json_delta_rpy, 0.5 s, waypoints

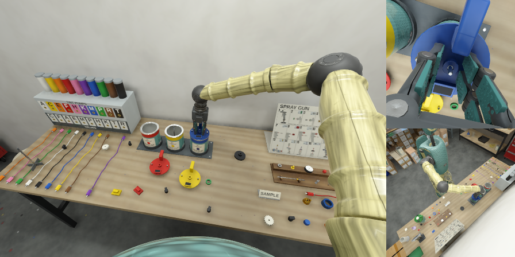R 821 -41 160, -1 0 -100, -16 -99 0, 30. Base. Camera 133 -1 817, 73 0 -68, -1 -100 0

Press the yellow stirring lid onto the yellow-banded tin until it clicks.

{"arm": {"position": {"x": -34.1, "y": 8.6, "z": 43.0}, "grip": 0.36}, "base": {"forward": 0.1, "left": 0.0, "turn_left": 0.0}}
